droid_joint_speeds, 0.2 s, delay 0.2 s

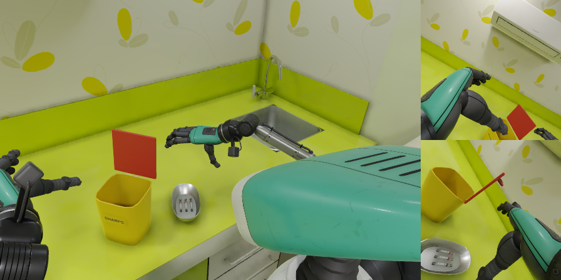R joints 53 51 -40 92 75 -51 -21, 609 -214 201, 36 11 -93, 67 66 34, 96, tips 15 -36 106, 21 130 107, 4 131 108, -13 131 104, -31 125 83. L joints 22 51 21 143 55 -73 94, 422 229 458, 61 -73 -31, -79 -58 -21, 96, tips 15 12 123, 21 -106 124, 4 -106 125, -13 -107 122, -28 -104 102. Torso joints 390. Camera -122 311 826, 66 -54 -53, -61 -79 4

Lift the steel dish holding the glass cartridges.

[0.07, -0.05, -0.09, -0.08, 0.00, -0.24, -0.05, 0.00, 0.000, 0.000, 0.000, 0.000, 0.000, 0.000, 0.000, 0.000, 0.000, 0.000, 0.000, 0.000, 0.000, 0.000, 0.000, 0.00, 0.00, 0.00, 0.00, 0.00, 0.00, 0.00, 0.00, 0.000, 0.000, 0.000, 0.000, 0.000, 0.000, 0.000, 0.000, 0.000, 0.000, 0.000, 0.000, 0.000, 0.000, 0.000, 0.000]
